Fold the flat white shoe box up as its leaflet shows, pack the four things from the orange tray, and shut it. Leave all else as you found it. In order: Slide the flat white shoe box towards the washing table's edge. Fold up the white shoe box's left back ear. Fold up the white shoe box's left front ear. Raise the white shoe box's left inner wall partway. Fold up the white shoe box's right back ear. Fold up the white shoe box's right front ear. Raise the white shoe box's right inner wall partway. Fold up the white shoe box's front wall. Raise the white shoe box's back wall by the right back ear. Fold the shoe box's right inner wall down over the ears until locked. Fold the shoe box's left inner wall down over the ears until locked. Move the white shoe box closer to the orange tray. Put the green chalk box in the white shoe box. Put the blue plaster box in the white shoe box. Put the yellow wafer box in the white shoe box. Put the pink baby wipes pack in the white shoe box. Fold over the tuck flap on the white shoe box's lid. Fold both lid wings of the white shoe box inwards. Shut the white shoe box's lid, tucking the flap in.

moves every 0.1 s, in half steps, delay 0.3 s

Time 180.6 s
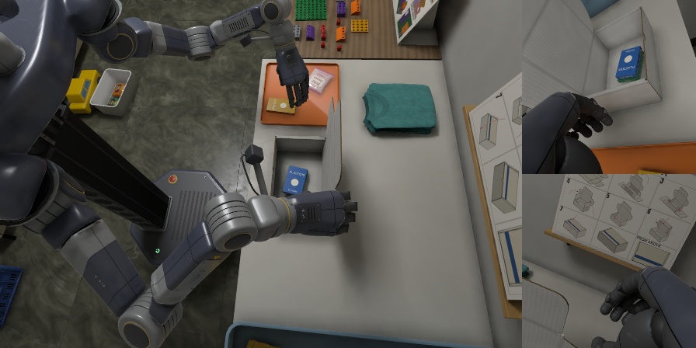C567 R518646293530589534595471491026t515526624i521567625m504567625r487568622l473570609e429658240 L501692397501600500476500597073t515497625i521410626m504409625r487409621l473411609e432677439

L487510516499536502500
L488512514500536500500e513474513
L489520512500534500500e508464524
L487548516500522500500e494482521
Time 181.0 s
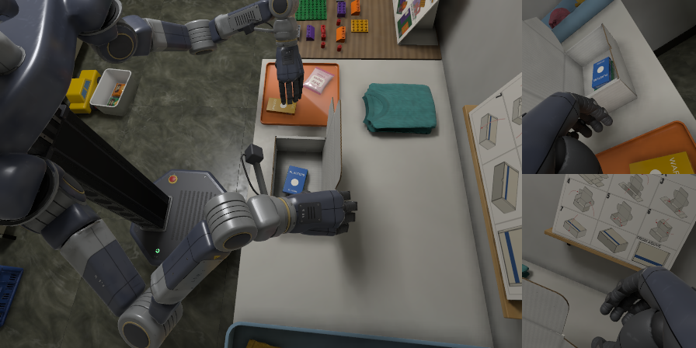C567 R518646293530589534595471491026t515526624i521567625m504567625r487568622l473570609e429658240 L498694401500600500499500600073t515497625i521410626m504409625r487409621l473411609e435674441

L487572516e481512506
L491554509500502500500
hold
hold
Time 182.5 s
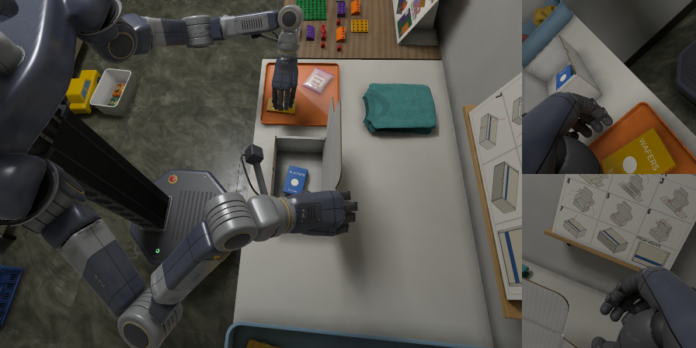C567 R518646293530589534595471491026t515526624i521567625m504567625r487568622l473570609e429658240 L496713405500600500520500598073t515497625i521410626m504409625r487409621l473411609e431675442

L498506499
hold
Lt500497500i500503500m500504500r500505500l499502500
Lt500489500i500511500m500512500r500512500l499510500
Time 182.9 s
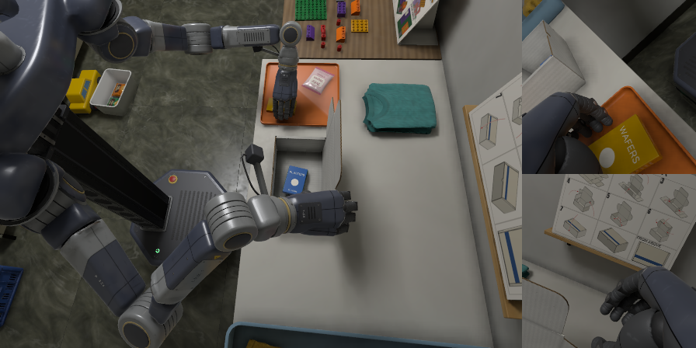C567 R518646293530589534595471491026t515526624i521567625m504567625r487568622l473570609e429658240 L496721405500600500521500598073t515497625i521410626m504410625r487409621l473411609e430677441

Li500511500r500512500
Lt500490500i500511500m500512500r500512500l500506499
Lt500490500i500505500m500505500r500505500
Lt500501500i500501500m500499500r501500500l500503500
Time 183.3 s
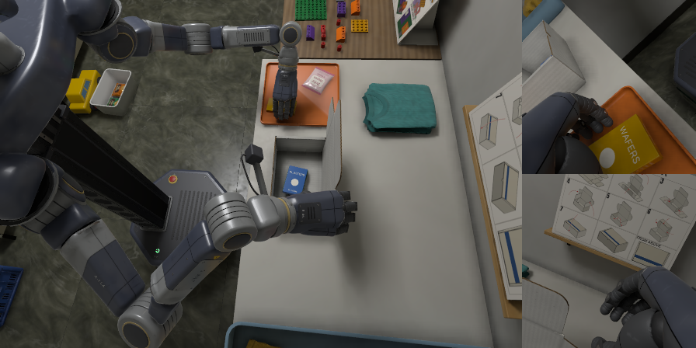C567 R518646293530589534595471491026t515526624i521567625m504567625r487568622l473570609e429658240 L496721405500600500520500598060t515491625i521416626m504416625r487417621l473418611e430677441

Lt500493499i500503499m500500499r501501500
Lt501484498i500508499m500503500
L498492499t501478496i500511498m500506499r500503500
L498454499e507482513
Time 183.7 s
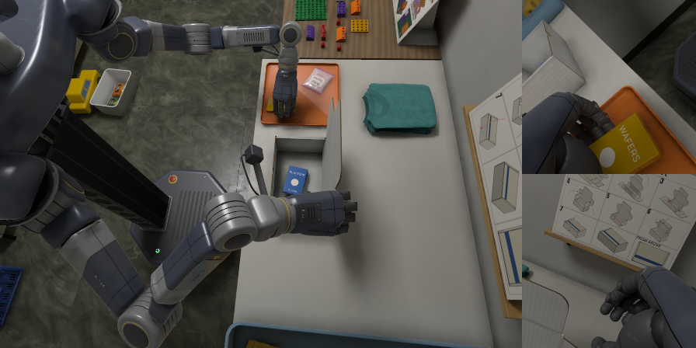C567 R518646293530589534595471491026t515526624i521567625m504567625r487568622l473570609e429658240 L496721405500600500520500598053t515489625i521421626m504421625r487422622l473423609e430677441

L499412497t501478496i499514498m500508498r500504499l500503500
L504400491500496500500
L508412484500490500500
L509438482500478500500t500478496i500514498
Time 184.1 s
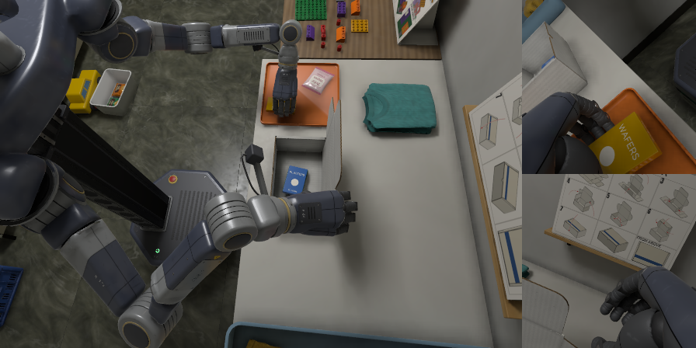C567 R518646293530589534595471491026t515526624i521567625m504567625r487568622l473570609e429658240 L496715405500600500520499598050t516486624i521422625m504422625r487422622l473424609e432674443

L509462482500468500500
L509476482500464500500e492504503
L511480479500462500500e492504503
L513482475500462500500
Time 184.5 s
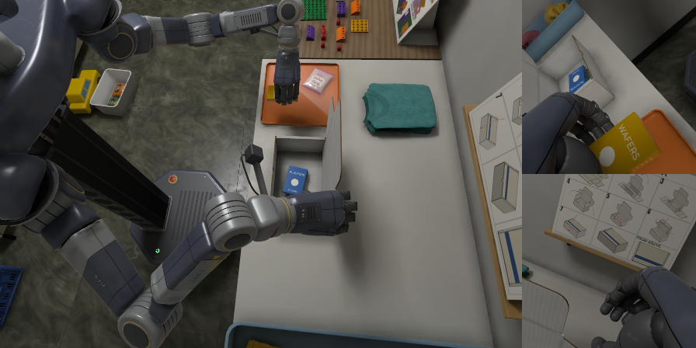C567 R518646293530589534595471491026t515526624i521567625m504567625r487568622l473570609e429658240 L498699402500600501508499600049t516486624i521422625m504422625r487423621l473427609e433671444

L513484473498462499500
L513486471499462497500
L510486467501462498500
L507488459500464500500t499478496m501507499
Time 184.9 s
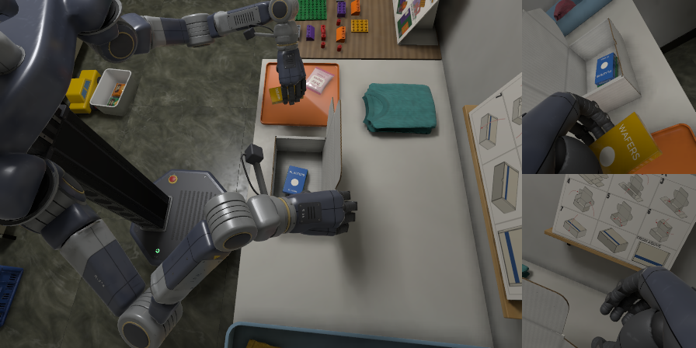C567 R518646293530589534595471491026t515526624i521567625m504567625r487568622l473570609e429658240 L501694397500600501480499598049t516486624i521422625m504422625r487423621l473427609e432673444

L506490452500464500500
L507492437500462500500
L506494422501462498500e521504477
L501496409501464498500e528502471
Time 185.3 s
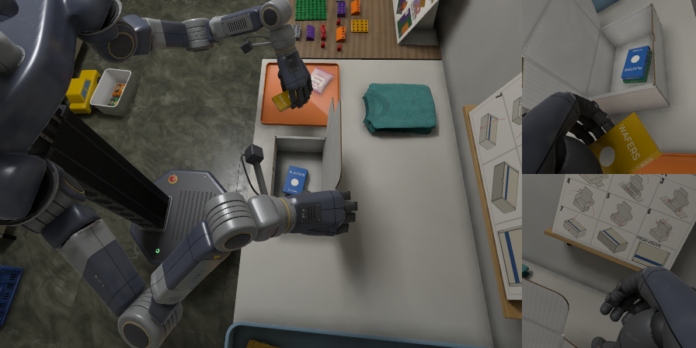C567 R518646293530589534595471491026t515526624i521567625m504567625r487568622l473570609e429658240 L504692389500600501453499588049t516486624i521422625m504422625r487423621l473427609e432675441

L498498403498462499500e534502459
L496500397498462499500
L495502394501462498500
L495502394500462500500
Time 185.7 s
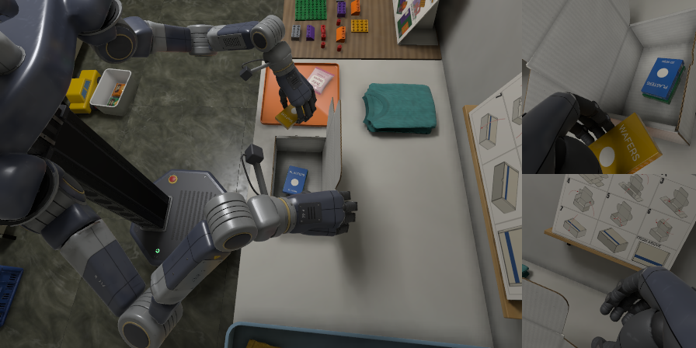C567 R518646293530589534595471491026t515526624i521567625m504567625r487568622l473570609e429658240 L505691371500600501430499572049t515486624i521422625m504422625r487423621l473427609e438676435

L497500395498462499500
L496502397499462497500e548480419
L495502403501464498500
L496498442500478500500
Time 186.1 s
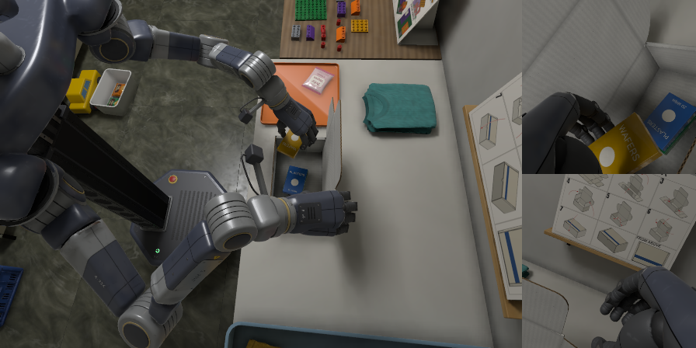C567 R518646293530589534595471491026t515526624i521567625m504567625r487568622l473570609e429658240 L504692348500600501413499549049t515486624i521422625m504422625r487423621l473427609e448675419

L497498483
hold
L497500505498500499500
hold
